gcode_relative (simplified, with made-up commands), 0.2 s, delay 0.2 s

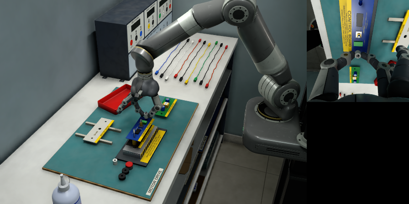R 568 58 136, 0 0 -100, 100 -10 0, 13, tips 0 -20 175, 30 112 167, 0 17 178, -30 113 166. Base. Camera 207 1214 992, 23 -80 -55, -96 -27 -1

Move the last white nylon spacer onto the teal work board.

G91 G1 X-0.3 Y2.2 Z17.9 A0.0 B0.0 C0.0 S0.5
M100 (index) 0.0 -4.7 1.8
M100 (ring) 0.0 -5.1 3.2
